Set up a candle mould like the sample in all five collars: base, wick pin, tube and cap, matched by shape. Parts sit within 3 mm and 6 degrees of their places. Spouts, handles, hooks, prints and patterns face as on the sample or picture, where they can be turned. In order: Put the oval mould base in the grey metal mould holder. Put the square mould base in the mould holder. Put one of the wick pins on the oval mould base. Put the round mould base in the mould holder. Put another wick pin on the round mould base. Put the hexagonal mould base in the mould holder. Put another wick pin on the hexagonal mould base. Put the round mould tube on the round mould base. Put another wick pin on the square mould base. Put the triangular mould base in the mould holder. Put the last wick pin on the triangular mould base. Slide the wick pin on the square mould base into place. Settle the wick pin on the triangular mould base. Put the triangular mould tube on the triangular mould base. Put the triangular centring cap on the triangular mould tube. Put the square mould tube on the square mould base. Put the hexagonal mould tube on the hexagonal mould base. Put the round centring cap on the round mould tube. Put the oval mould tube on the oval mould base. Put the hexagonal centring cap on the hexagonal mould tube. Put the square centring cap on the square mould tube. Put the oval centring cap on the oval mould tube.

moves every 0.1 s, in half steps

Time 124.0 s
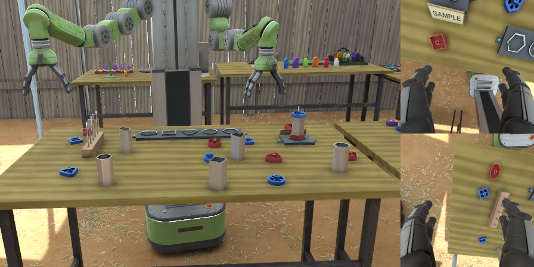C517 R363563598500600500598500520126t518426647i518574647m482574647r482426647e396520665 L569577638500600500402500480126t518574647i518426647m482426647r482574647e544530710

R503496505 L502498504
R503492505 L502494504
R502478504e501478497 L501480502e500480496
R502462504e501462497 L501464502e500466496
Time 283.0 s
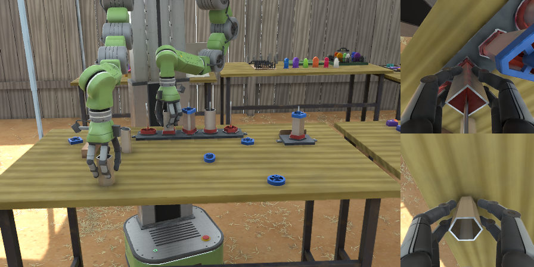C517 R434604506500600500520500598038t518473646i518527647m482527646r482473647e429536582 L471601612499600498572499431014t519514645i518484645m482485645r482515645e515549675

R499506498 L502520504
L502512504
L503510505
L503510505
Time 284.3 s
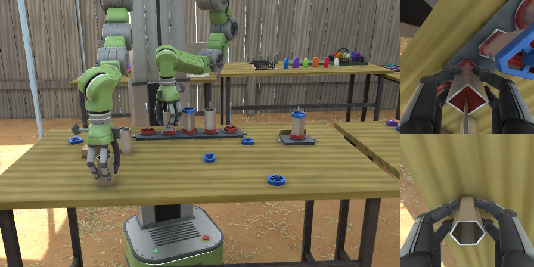C517 R434605505500600500520500598027t518479646i518521647m482521646r482479647e429536582 L471600612500600499572500431018t520516646i518482646m482483646r482517646e515549675

Rt500505500i500495500m500495500r500505500 L502492504t500504500i500496500m500496500r500504500
Rt500501500i500499500m500499500r500501500 L502478504t499512500i500488500m500488500r500512500
R502492504t500509496i500487495m500487495r500513495 L501452502t499516501i500482500m500483500r500519500
R502484504t500517493i500475489m500476489r500524489 L501428502t499512501i500488501m500487501r500513501
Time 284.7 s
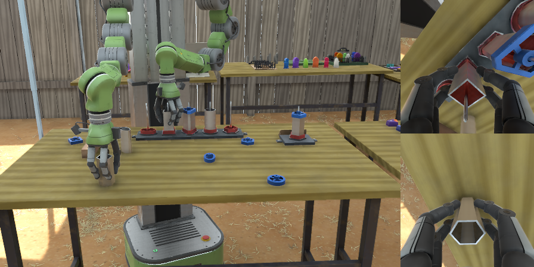C517 R434605505500600500520500598024t518480647i518520647m482520647r482481647e429536582 L472596612500600499572500431039t519527646i518472646m482473646r482527646e515547675

R504474507t500523489i500467483m500468483r500532483 L506410494500498500500m500493501
R508468511500498500500m500469485r500531485 L516402487500494500500r500501501
R520466524500496500500t500519492i500472487m500473488r500527488 L531408469500484500500
R531466536501494502500t500520491i500470485m500471486r500528486e507506512 L549422451500476500500r500499500e489456467
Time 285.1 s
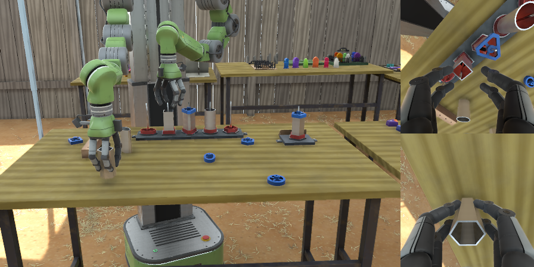C517 R436599507500600500519500598020t519482646i518519646m482518645r482483646e430537585 L474577609499600499576500435051t519533646i518466646m482466647r482534647e514537672

R543472550501492502500t500521490i500469484m500470485r500530485 L566450437502470499500
R551476557500492500500 L577474429500464500500e492492452
R554484562500490500500 L585496427499462498500
R557486563500490500500 L591506428499460498500
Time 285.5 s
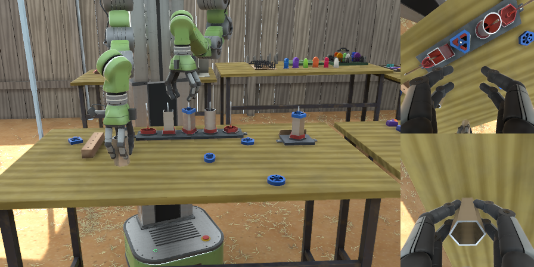C517 R444595516500600499514501599020t519482646i518519646m482518645r482483646e433541594 L487570596499600500588501452051t519533646i518466646m482466647r482534647e512534663

R558488564502490499500 L594514431499460498500
R558490564502490499500 L597516436497460499500
R558490564500490500500 L602516440497460499500
R556490565501490502500e509510525 L605514446497460499500e524496455
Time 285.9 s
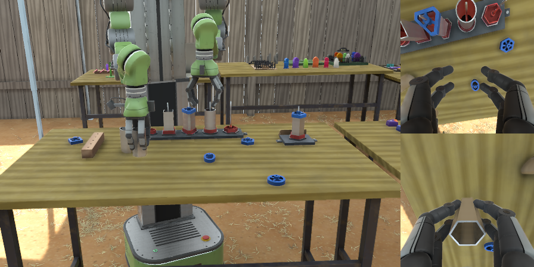C517 R457592530500600499506501600020t519482646i518519646m482518645r482483646e436544604 L509573580499600500598501482051t519533646i518466646m482466647r482534647e515534653

R556490565503490501500 L608514451499460498500
R558490564502490499500 L609516454499460498500
R556490565502490499500 L611516461496460497500
R555488564502490499500 L612516467496460497500
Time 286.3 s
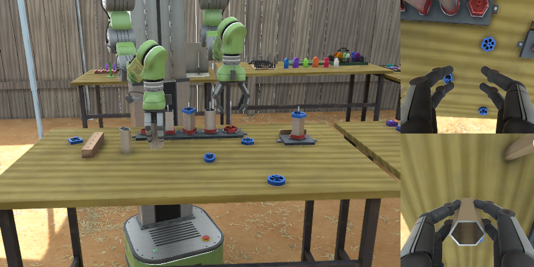C517 R468590543500600499499501600020t519482646i518519646m482518645r482483646e439546612 L531576570499600500600500510051t519533646i518466646m482466647r482534647e522533644

R556490565500490500500 L614516475498460496500
R555490564500490500500 L615516481499460498500
R555490564502490499500 L616514487499460498500
R555490564502490499500 L619514493497460499500
